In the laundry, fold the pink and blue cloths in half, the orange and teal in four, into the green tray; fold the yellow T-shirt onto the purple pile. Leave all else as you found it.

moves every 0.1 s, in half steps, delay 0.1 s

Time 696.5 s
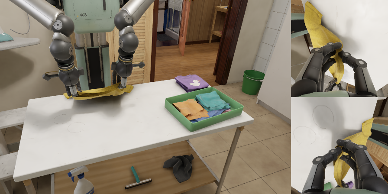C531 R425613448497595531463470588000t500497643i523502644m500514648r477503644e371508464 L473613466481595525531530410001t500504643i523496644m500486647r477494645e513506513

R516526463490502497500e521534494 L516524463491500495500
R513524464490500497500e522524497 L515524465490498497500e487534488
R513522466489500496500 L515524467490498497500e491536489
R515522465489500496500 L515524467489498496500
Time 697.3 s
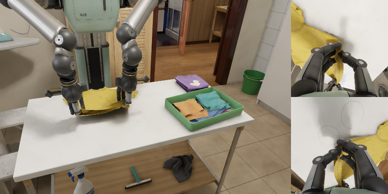C531 R432625431503598518464484592000t500497643i523502644m500514648r477503644e378518462 L479624449487598512533516407001t500504643i523496644m500486647r477494645e507518509

R513516473490502497500e513532498 L513516473490500497500
R511516472490502497500 L513516473490500497500
R513512473492500498500 L512514475490498497500e485530493
R510510476494500498500 L512512476492498498500e483534495
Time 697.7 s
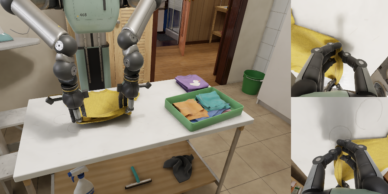C531 R434629424505599511464492593000t500497643i523502644m500514648r477503644e380523462 L482628442489599505534509406001t500504643i523496644m500486647r477494645e505522507

R510508480494500498500 L508508482
R504506489 L506504489497500497500
R502498494 L504498495
R499498502498500499500 L499498502498500499500
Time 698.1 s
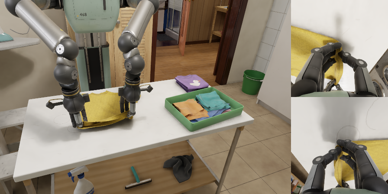C531 R436631419506599508464494593000t500497643i523502644m500514648r477503644e384525463 L484630437491600502535505406001t500504643i523496644m500486647r477494645e502527506

L499498504
hold
hold
hold
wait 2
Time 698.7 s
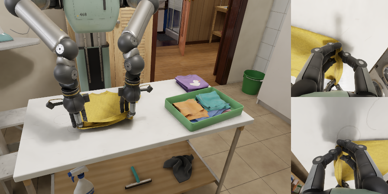C531 R436631419506600508464495593000t500497643i523502644m500514648r477503644e384525463 L484630437490600502535505406001t500504643i523496644m500486647r477494645e502527506

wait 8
R501504503498500499500 L501504503499500497500
R501510503494500500500 L501510503497500495500
R500512500491502501500t500504498i500502501m500491497r500501501 L500512500494500494500t500496498i500498501m500509497r500501500
R503508499489502501500t500497501i500505502m500493498r500504502 L500508500492500493500t500503500i500495502m500506498r500498501
R503504499490500499500t500490502i500510503m500499499r500509503 L502504501494498494500t500510502i500491503m500501499r500494501
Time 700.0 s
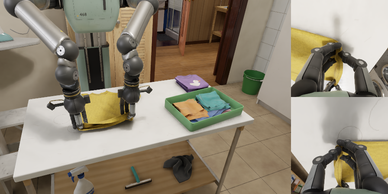C531 R436633419506600504465498594000t500497643i523502644m500514648r477503644e383526462 L484632437493600499535502406001t500505643i523496644m500486647r477493645e502528506

R503500499492500499500t500493502i500506502m500495499r500505502 L503500499493498496500t500508502i500494502m500503499r500496501
R501496498494500498500t500490502i500507501m500499499r500506501 L503498499494500498500t500510502i500493501m500499500r500494501
R503496499494500498500t500496500i500502500m500499499r500502500 L504498499494500498500t500505501i500497501m500499500r500497501
R503498497494500498500t500495500i500505500m500504500r500505500 L503498499494500498500t500505500i500495500m500496500r500495500
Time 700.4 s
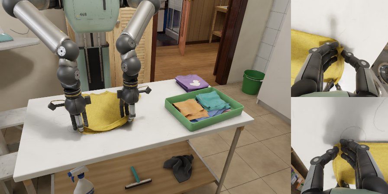C531 R437633418506600498465504594004t500489645i523510646m500511647r477510647e381526462 L484633436497600495535496407008t500513645i523489646m500488646r477489646e504527507

R503498497494500498500t500499500i500501500m500501500r500501500 L501496496494500498500t500501500i500498500m500498500r500498500
R501496496495500496500t500496500i500504500m500504500r500504500 L503496497494500498500t500504500i500496500m500495500r500496500
R501496496495500496500t500498500i500502500m500502500r500502500 L503498497492500498500t500502500i500498500m500498500r500498500
R502498494492502498500t500495500i500505500m500505500r500505500 L504498495492500498500t500505500i500495500m500495500r500495500
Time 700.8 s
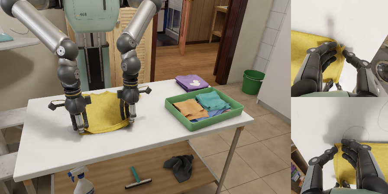C531 R437633416508599494465508593011t500485645i523513646m500513647r477513647e379525462 L485633434498600490535492407015t500517645i523485646m500485646r477485647e505526507

R504498495492502498500t500499500i500502500m500502500r500502500 L504496495494500498500t500501500i500499500m500499500r500499500
R504496493494500498500t500496500i500504500m500504500r500504500 L505496491495498496500t500504500i500496500m500496500r500496500
R504496487494500498500t500498500i500501500m500501500r500501500 L506496487493498496500t500502500i500499500m500499500r500498500
R507496479492500498500t500495500i500504500m500504500r500505500 L508496482492500498500t500505500i500495500m500495500r500495500
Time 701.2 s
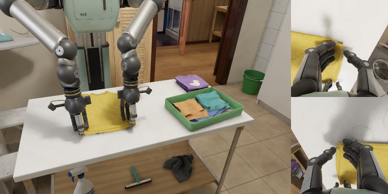C531 R438633414510599489466514593018t500482645i523517646m500517647r477517647e378525462 L486633432500599486536487408021t500520645i523481646m500481647r477481647e506526507

R509494478490500497500t500498500i500501500m500501500r500501500 L511494478492500498500t500501500i500499500m500499500r500499500
R509488484492500498500t500496500i500504500m500504500r500504500 L507490483492500498500t500504500i500496500m500496500r500496500
R505480491494500498500t500499500i500502500m500502500r500501500 L504482493494500498500t500501500i500499500m500499500r500499500
R500464500t500496500i500505500m500505500r500505500 L501462503496500499500t500505500i500495500m500495500r500496500
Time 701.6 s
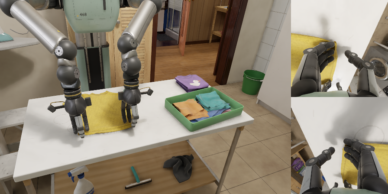C531 R440632409512598484466519592024t500478645i523520646m500520647r477520647e379525462 L487632427502598480535481408028t500523645i523478647m500478647r477478647e505526507

R498448506t500499500i500501500m500501500r500501500 L498446506t500501500i500499500m500499500r500499500
R498446508t500495500i500504500m500504500r500504500 L497448510t500504500i500496500m500496500r500496500
R497458510t500493500i500506500m500506500r500506500 L497458510t500507500i500494500m500494500r500493500
R498476506t500490500i500510500m500510500r500510500 L498476506t500509500i500491500m500491500r500491500
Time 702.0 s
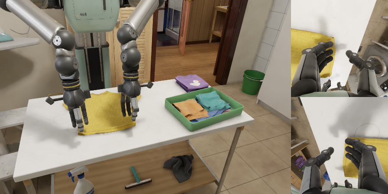C531 R440622410512598482466521592030t500476645i523523647m500523647r477523647e376520462 L487622428503598478535479409034t500526645i523475647m500475647r477475647e508520509

Rt500491500i500509500m500509500r500509500
hold
L501498503
hold
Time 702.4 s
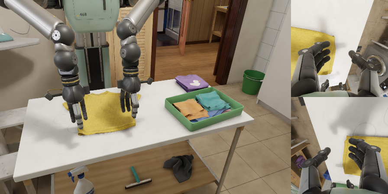C531 R439620410512598482466521592049t500466645i523533647m500533647r477533647e375518462 L487619428503598479535479409050t500534645i523467647m500467647r477467647e509518509

hold
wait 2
L501498504
hold
hold
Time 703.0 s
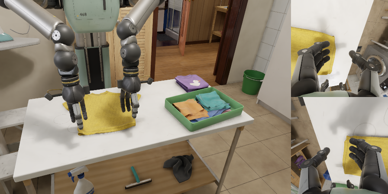C531 R439620410512598483466521592051t500465645i523534647m500534647r477534647e375518462 L487619428503598479535479409051t500535645i523466647m500466647r477466647e509518509

hold
R493494508500494500500 L501494509501506498500
R485490514499488502500 L503492518503514499500
R477486518501482504500 L504488528503522497500
